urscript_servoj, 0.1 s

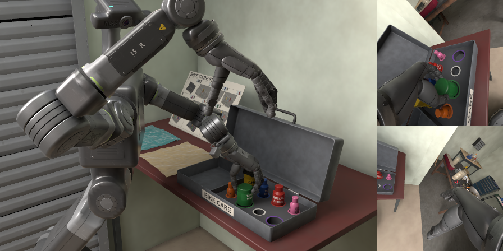R joints 30 111 15 102 111 -90 16, 316 -448 487, 0 0 -100, 100 0 0, 96, tips 15 -12 123, 21 106 124, 4 106 125, -13 107 122, -28 104 102. L joints 60 14 -78 113 25 -99 70, 404 -36 88, 2 9 -100, -97 23 0, 41, tips 16 -15 124, 24 -71 125, 6 -72 126, -10 -43 56, -22 -42 51. Torso joints 304. Base. Camera 206 -1221 736, 1 94 -34, 100 -2 -2
servoj([0.5191, 1.9296, 0.2538, 1.7846, 1.9318, -1.5740, 0.2863]) # right
rq_move(0) # right
set_thumb([0.015, -0.012, 0.123]) # right
set_index([0.021, 0.106, 0.124]) # right
set_middle([0.004, 0.106, 0.125]) # right
set_ring([-0.013, 0.107, 0.122]) # right
set_little([-0.028, 0.104, 0.102]) # right
servoj([1.0554, 0.2434, -1.3679, 1.9732, 0.4347, -1.7239, 1.2192]) # left
rq_move(145) # left
set_thumb([0.016, -0.015, 0.124]) # left
set_index([0.024, -0.071, 0.125]) # left
set_middle([0.006, -0.072, 0.126]) # left
set_ring([-0.010, -0.043, 0.056]) # left
set_little([-0.022, -0.042, 0.051]) # left
set_torso([0.304])
set_base([0.000, 0.000, 0.0000])

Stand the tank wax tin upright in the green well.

servoj([1.0472, 0.2444, -1.3785, 1.9676, 0.4192, -1.7151, 1.2209]) # left
rq_move(183) # left
set_thumb([0.017, -0.037, 0.120]) # left
set_index([0.023, -0.061, 0.123]) # left
set_middle([0.006, -0.062, 0.123]) # left
set_ring([-0.010, -0.042, 0.056]) # left
set_little([-0.021, -0.041, 0.051]) # left
set_base([0.000, 0.000, -0.0002])
